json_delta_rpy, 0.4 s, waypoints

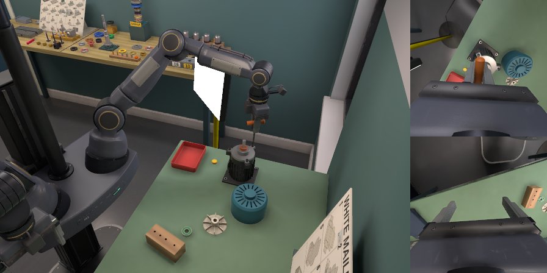R 318 -289 1082, 0 0 -100, 0 100 0, 110. L 511 477 1040, 1 0 -100, 67 -74 0, 15. Camera 841 -414 1751, -41 66 -63, 85 52 0

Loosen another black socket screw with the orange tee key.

{"right": {"position": {"x": 0.0, "y": 0.2, "z": 0.0}}, "left": {"position": {"x": 0.8, "y": -0.5, "z": -6.5}, "rotation": {"roll": 0.0, "pitch": 0.0, "yaw": 0.1}, "grip": 0.00}}
